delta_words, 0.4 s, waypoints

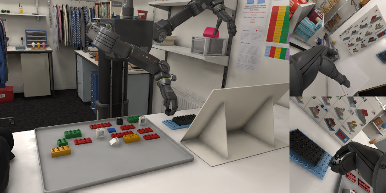R 138 395 1088, -1 100 0, 43 0 -90, 26, tips 12 20 104, 19 58 105, 5 58 105, -8 35 47, -18 35 42. L 406 48 1322, 0 100 0, -59 0 81, 81, tips 13 10 103, 18 -89 104, 3 -89 105, -11 -90 102, -24 -88 86. Base. Camera 471, 1 29 96, 100 -5 0

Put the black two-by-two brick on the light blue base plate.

R right 22 down 22 away 5 tipaway 0 close 15t502529489i498486496m499485494r500499501l500500500 L up 1 B500500500
